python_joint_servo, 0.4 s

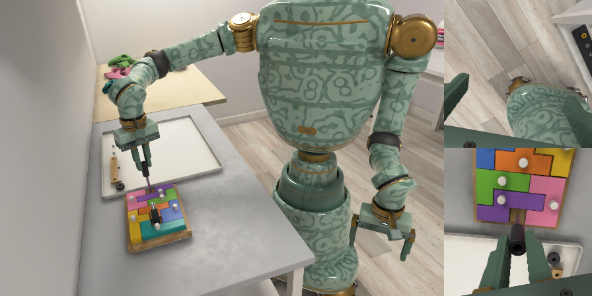R joints 74 57 -66 89 -141 113 -72, 523 -374 896, 0 0 -100, 90 -43 0, 18. L joints 11 -3 5 105 48 -136 45, 401 254 709, 0 0 -100, 0 -100 0, 110. Torso joints 293. Base. Camera 1073 196 1373, -75 -42 -51, -45 89 -7
right.servo_j([1.289, 0.991, -1.148, 1.554, -2.456, 1.970, -1.260])
right.gripper.move(0.018)
left.servo_j([0.200, -0.058, 0.088, 1.833, 0.833, -2.382, 0.792])
left.gripper.move(0.110)
torso.move(0.293)
base.move(0.000, 0.000, 0.000)

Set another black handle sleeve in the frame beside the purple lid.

right.servo_j([1.269, 0.986, -1.146, 1.547, -2.456, 1.946, -1.250])
right.gripper.move(0.000)
